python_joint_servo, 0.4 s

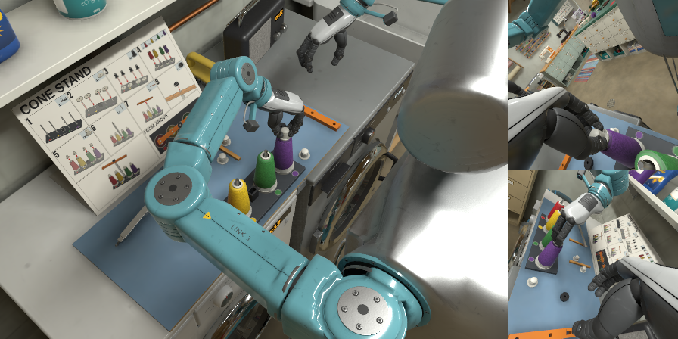R joints 97 78 -81 112 107 -64 -23, 446 -306 213, 1 0 -100, 57 82 0, 51, tips 15 14 124, 22 80 125, 4 80 125. L joints 90 4 -83 77 111 -67 -53, 414 -116 153, 1 -6 -100, 50 87 -4, 9, tips 16 -35 124, 22 -58 125, 4 -60 125. Torso joints 309. Base. Camera 64 435 859, 38 -47 -79, -78 -62 0
right.servo_j([1.699, 1.364, -1.407, 1.953, 1.873, -1.122, -0.408])
right.gripper.move(0.051)
right.move_thumb(0.015, 0.014, 0.124)
right.move_index(0.022, 0.080, 0.125)
right.move_middle(0.004, 0.080, 0.125)
left.servo_j([1.575, 0.072, -1.450, 1.345, 1.937, -1.172, -0.930])
left.gripper.move(0.009)
left.move_thumb(0.016, -0.035, 0.124)
left.move_index(0.022, -0.058, 0.125)
left.move_middle(0.004, -0.060, 0.125)
torso.move(0.309)
base.move(0.000, 0.000, 0.000)

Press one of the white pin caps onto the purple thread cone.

right.servo_j([1.701, 1.365, -1.406, 1.955, 1.872, -1.123, -0.406])
right.gripper.move(0.052)
right.move_thumb(0.014, 0.013, 0.124)
right.move_middle(0.004, 0.081, 0.125)
left.servo_j([1.580, 0.074, -1.444, 1.352, 1.938, -1.182, -0.922])
left.gripper.move(0.000)
left.move_thumb(0.018, -0.053, 0.118)
left.move_index(0.020, -0.046, 0.120)
left.move_middle(0.004, -0.052, 0.121)
